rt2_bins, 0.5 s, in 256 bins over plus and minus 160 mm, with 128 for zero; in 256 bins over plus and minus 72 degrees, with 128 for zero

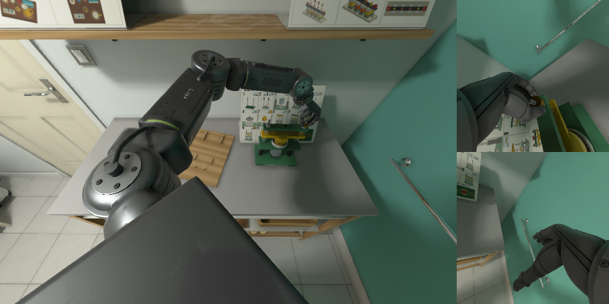R 520 -229 406, 0 0 -100, 100 0 0, 81, tips 13 -10 103, 18 89 104, 3 90 105, -11 90 102, -24 88 86. L 663 201 234, -1 1 -100, -84 55 1, 19, tips 19 -24 104, 19 -55 105, 4 -55 104, -9 -34 53, -18 -33 47. Base. Head 48 52. Camera 104 56 661, 41 46 -79, 74 -67 0

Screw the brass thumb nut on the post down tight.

0 128 128 128 128 128 128 0 128 128 128 128 128 128 128 128 128 128 128 128 128 128 128 128 128 128 128 128 84 250 125 127 127 128 130 127 128 129 128 128 128 126 128 128 126 128 128 128 128 128
